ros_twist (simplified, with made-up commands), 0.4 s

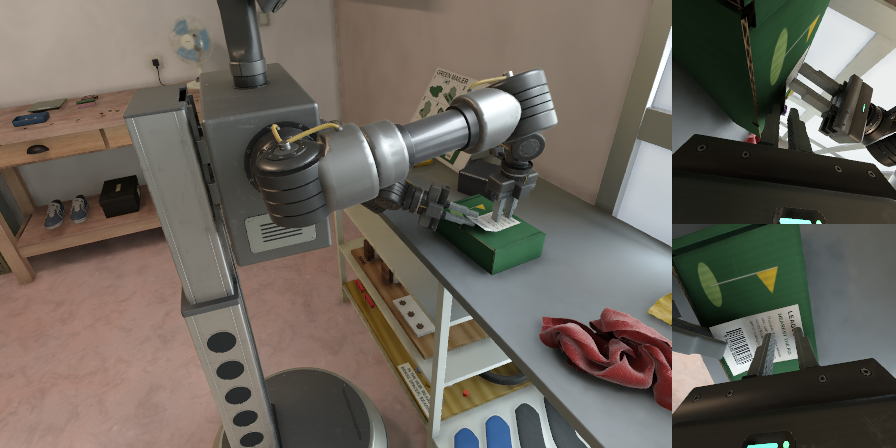R 607 -27 84, -2 13 -99, 99 13 0, 28. L 523 -22 91, 80 -54 -26, 34 4 94, 12. Base. Camera -10 -798 654, 20 83 -53, 96 -28 -7

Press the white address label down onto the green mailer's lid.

right_twist: {linear: {x: 0.000, y: 0.000, z: 0.000}, angular: {x: 0.00, y: 0.00, z: 0.00}}
right_gripper: {position: 0.028}
left_twist: {linear: {x: 0.005, y: 0.001, z: -0.001}, angular: {x: 0.00, y: 0.00, z: 0.00}}
left_gripper: {position: 0.012}
cmd_vel: {linear: {x: 0.000, y: 0.000}, angular: {z: 0.000}}
